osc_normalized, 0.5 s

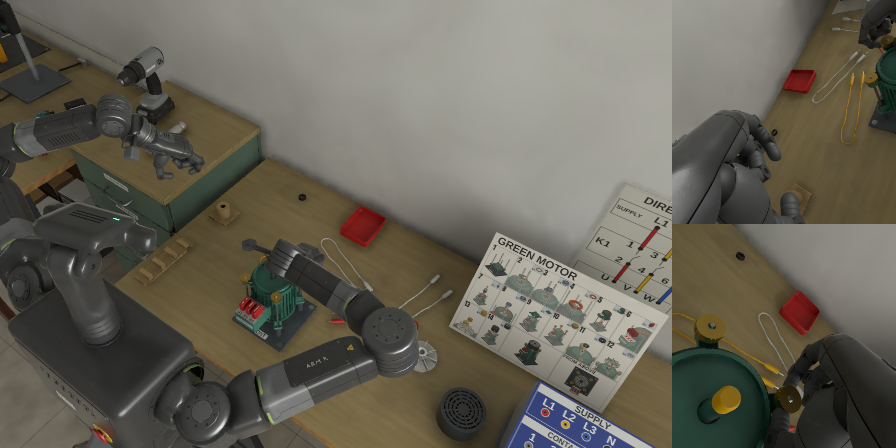R 460 -86 172, 0 0 -100, 98 18 0, 8, tips 18 31 106, 18 62 108, 7 45 63, -10 42 56, -22 42 51. L 420 247 352, 1 0 -100, -82 58 -1, 20, tips 17 -22 106, 17 -72 108, 6 -43 74, -10 -40 66, -22 -39 60. Base. Camera -146 -537 1225, 57 34 -75, 56 -83 5

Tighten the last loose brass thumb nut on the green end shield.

[-0.003, -0.001, 0.001, 0.000, 0.000, 0.000, 0.77, -0.023, -0.169, 0.091, -0.031, 0.166, 0.109, 0.000, 0.000, 0.000, 0.003, -0.002, -0.004, 0.000, 0.000, 0.000, -0.001, -0.002, 0.001, 0.000, 0.000, 0.000, 0.58, 0.000, 0.000, 0.000, 0.000, 0.000, 0.000, 0.000, 0.000, 0.000, 0.000, 0.000, 0.000, 0.000, 0.000, 0.000, 0.000, 0.000, 0.000]
